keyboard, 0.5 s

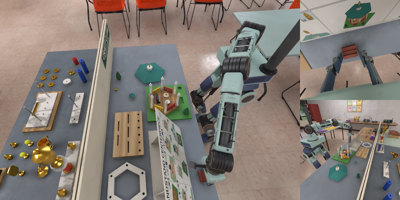R 254 862 151, 7 100 1, -12 0 99, 55. Base. Camera 1659, -2 82 58, 100 2 0

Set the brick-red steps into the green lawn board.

> r1 x16
